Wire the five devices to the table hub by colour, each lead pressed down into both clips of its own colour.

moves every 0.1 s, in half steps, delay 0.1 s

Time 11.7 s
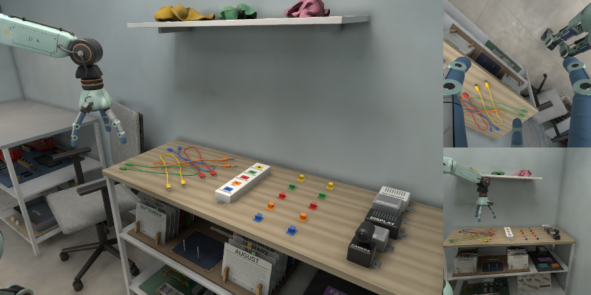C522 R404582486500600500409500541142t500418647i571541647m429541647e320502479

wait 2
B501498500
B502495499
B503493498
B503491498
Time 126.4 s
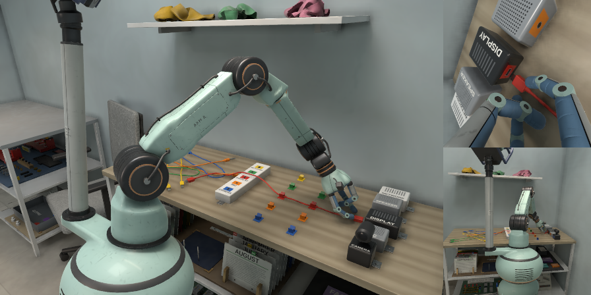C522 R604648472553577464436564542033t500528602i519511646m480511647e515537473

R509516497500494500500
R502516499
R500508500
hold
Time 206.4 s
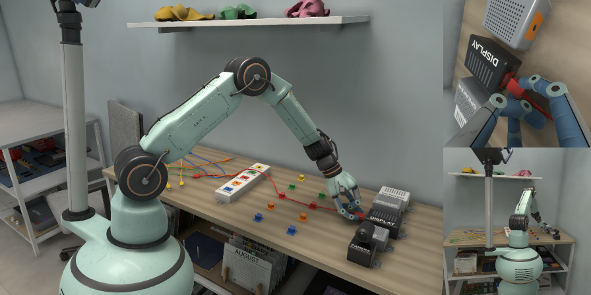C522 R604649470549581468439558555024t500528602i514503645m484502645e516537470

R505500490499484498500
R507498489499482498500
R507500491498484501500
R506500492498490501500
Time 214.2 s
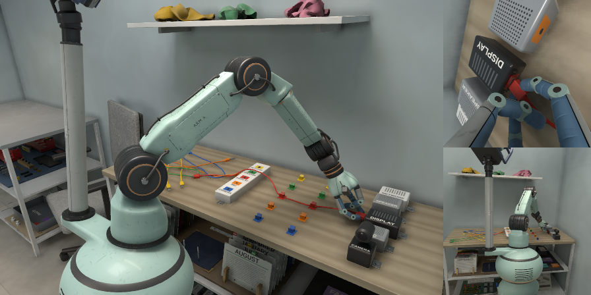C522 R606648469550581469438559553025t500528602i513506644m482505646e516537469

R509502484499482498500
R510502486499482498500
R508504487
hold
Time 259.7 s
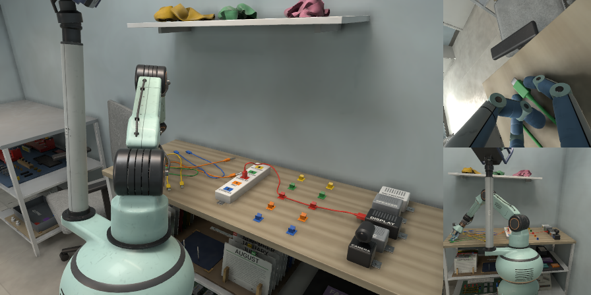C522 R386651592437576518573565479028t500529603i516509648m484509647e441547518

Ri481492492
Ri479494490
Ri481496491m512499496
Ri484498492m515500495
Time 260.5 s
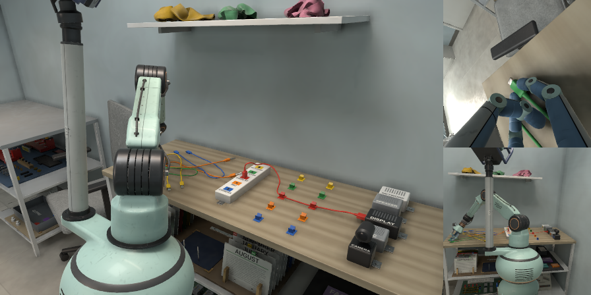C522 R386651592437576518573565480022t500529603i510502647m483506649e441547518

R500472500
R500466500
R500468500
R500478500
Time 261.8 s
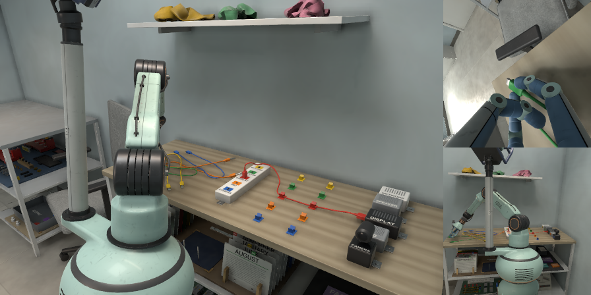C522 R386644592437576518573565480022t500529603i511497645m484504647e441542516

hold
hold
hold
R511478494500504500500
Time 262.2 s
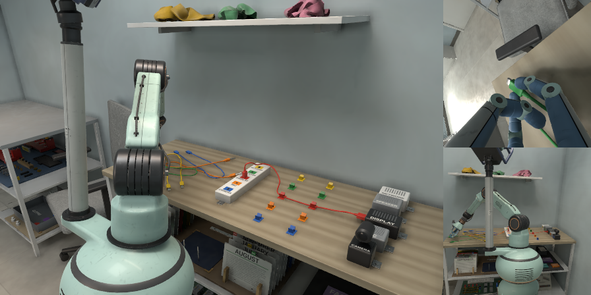C522 R386644592437576518573565480022t500529603i511498645m484504648e441542516

R527458486498512501500
R554460472494528500500
R575476461489542498500
R587484457488550496500
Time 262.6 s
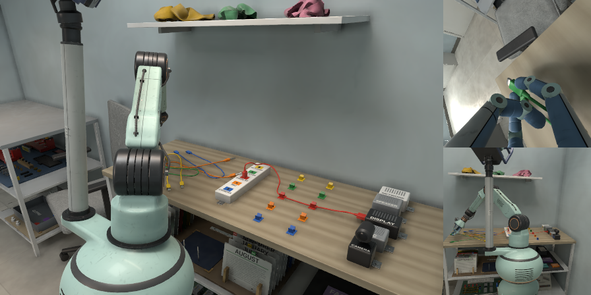C522 R393638589439576523570565470022t500529603i511498645m484504648e445534510

R589486458488554496500
R590486462490556495500
R586486467492556494500
R584484473494556494500
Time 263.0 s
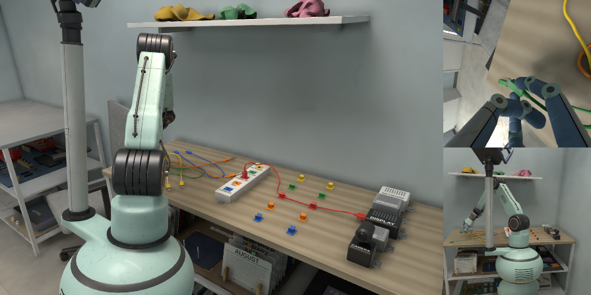C522 R413634580454580539553560440022t500529603i511498645m484504648e451521499

R582484475497556492500
R584482479497556492500
R583482481497556492500
R581482482499556492500
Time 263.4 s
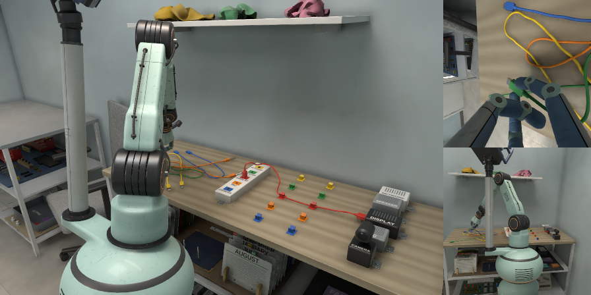C522 R432630575477583551525556421022t500529603i511499645m484504648e454512488

R581484482501558491500
R579484485501558491500
R580484487502556493500
R580484487502556493500
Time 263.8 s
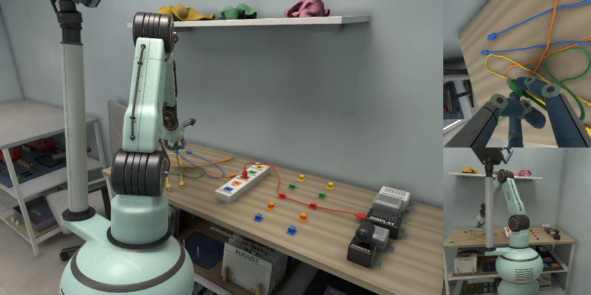C522 R451626571504583556492556417022t500529603i511499645m484504648e455508482

R578482487502558493500
R578482487502558493500
R577482490502558493500
R575482490502558493500
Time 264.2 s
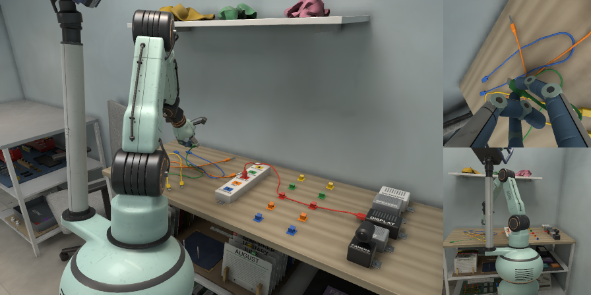C522 R469623567531582549461558428022t500529603i511499645m484504648e455507480

R575484490504558492500
R575484490504556492500
R575484490504556492500
R576486488502558495500
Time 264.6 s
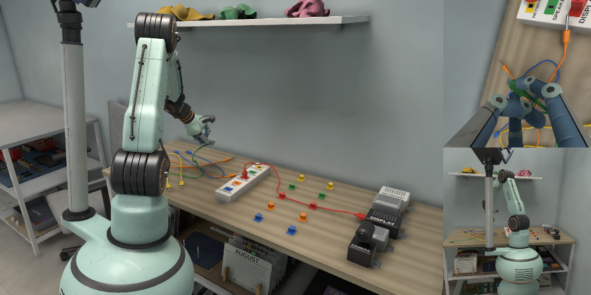C522 R486619564552579532437561452022t500529603i511499645m484504648e457509482

R576488486502558495500
R574490482502558495500
R574490480502556495500
R577492477502556495500
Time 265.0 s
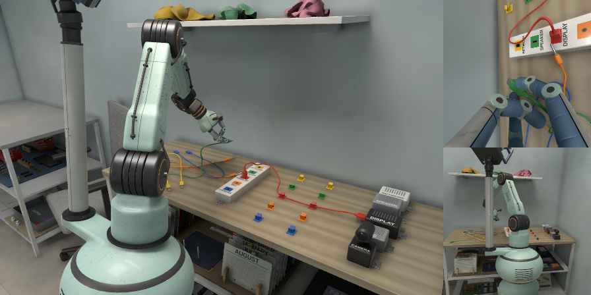C522 R503616560564577508425564484022t500529603i511499645m484504648e460513489

R576496475502556495500
R575498473502556495500
R577498471503556497500
R582502467503558497500
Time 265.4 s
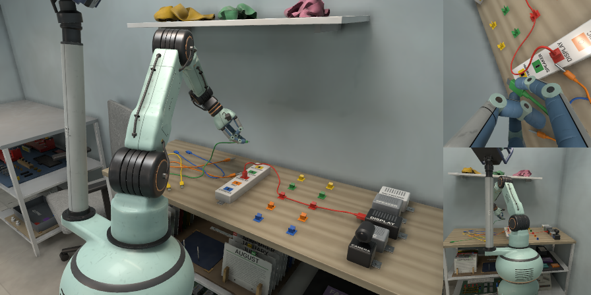C522 R520615554564575482427566517022t500529603i511499645m484504648e466520495

R581508465503556497500
R577518464501548497500
R570528465499538498500
R562538465499522498500
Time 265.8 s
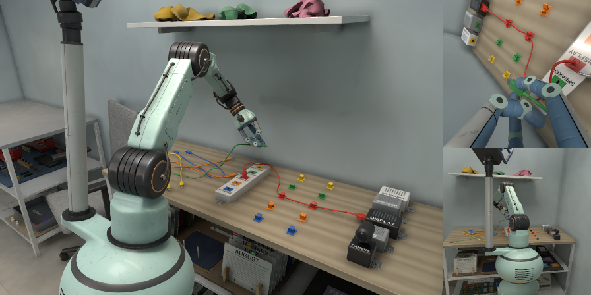C522 R537617546552575459441566547022t500529603i511499645m484504648e477530501

R552546467
R546554467500500500500
R540558469
R534554475
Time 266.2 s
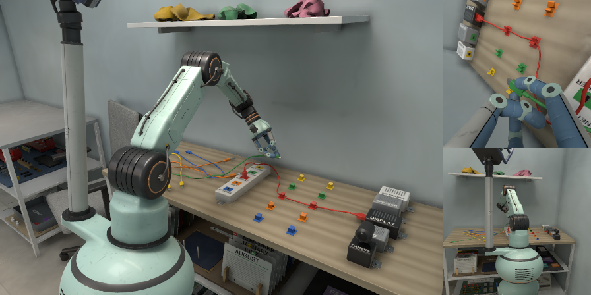C522 R549627538548574453447567552022t500529603i511499645m484505648e485536502

R527544480
R515524488
hold
hold
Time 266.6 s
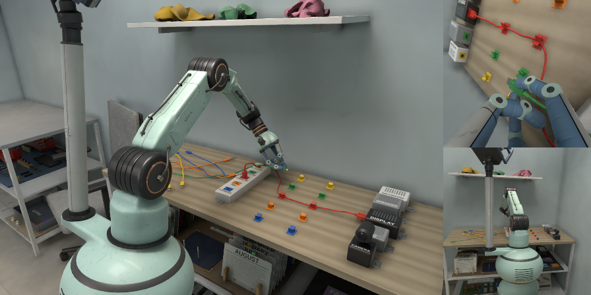C522 R555636534548574453447567552022t500529603i511499645m484505648e489540502

hold
R517510488
R537522472499500498500
R551530463
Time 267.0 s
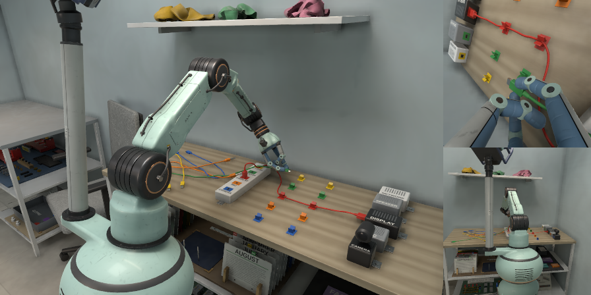C522 R557637532548574453447567552022t500529603i511499645m484505648e490540502

R554534460
R549532464499498498500
R540530469
R528530477
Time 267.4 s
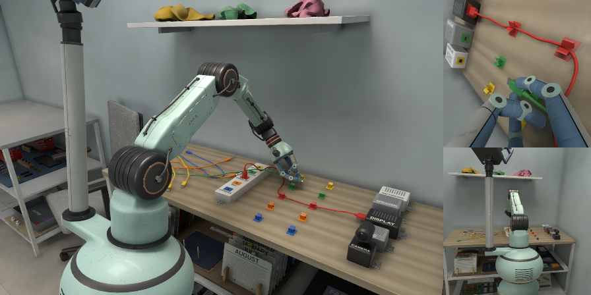C522 R568644524549574453447568551022t500529603i511499645m484505648e496544500

R518530485
R509522495
R498516501
R493512505
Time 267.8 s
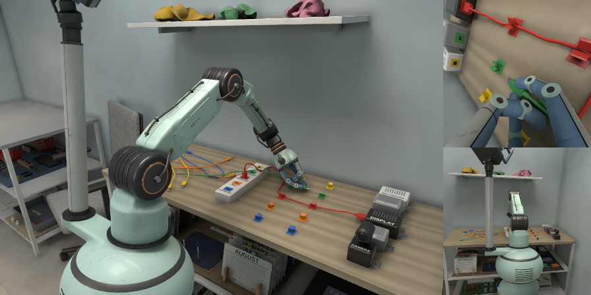C522 R572650522549574453447568551022t500529603i511499645m484505648e499548500

R494510506
R494512506
R493512505
hold
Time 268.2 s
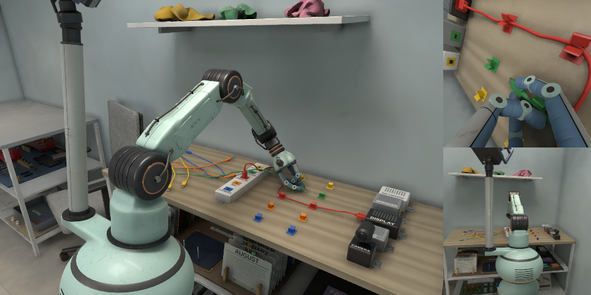C522 R570652523549573453448568551022t500529603i511498645m484504647e499549501

R498504501498500501500
R500502500
hold
R502502499499500498500
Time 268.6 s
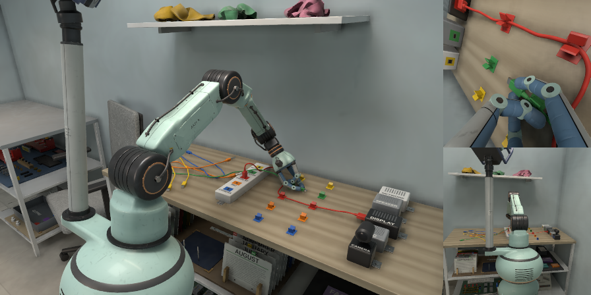C522 R570653523549573453447568551022t500529603i511498645m484503647e499550502

R510500492493496492500
R521496482489492487500
R532488476492494490500t500498499
R540480469496498495500t500494500
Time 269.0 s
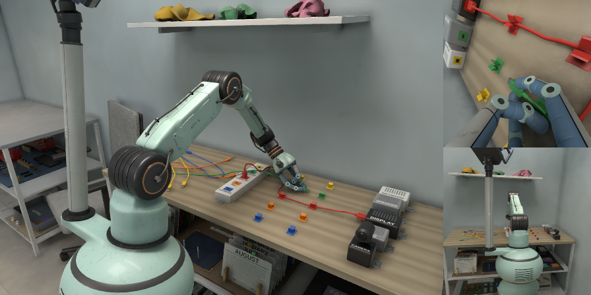C522 R572652521555568452450574545023t500531596i511499645m484504648e499550502

R543478466t500492502
R542478468t500499502
R547484464t500503503
R552490460
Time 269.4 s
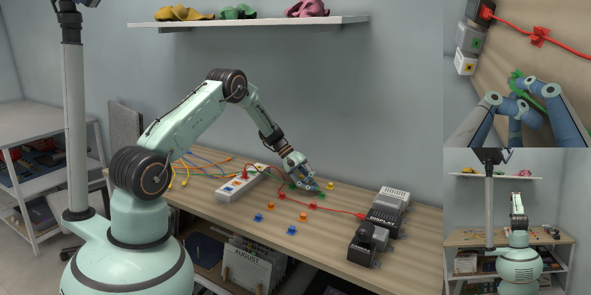C522 R582647514556567451450574545019t500525601i511499645m484504648e502548498

R555492457
R550496461
R538508470
R525520481
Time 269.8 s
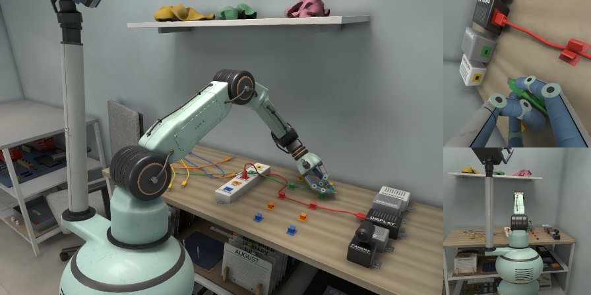C522 R593646505556567451451574545021t500528602i511499645m484504648e508549493

R512522492
R502518499
R495514504
R492512507
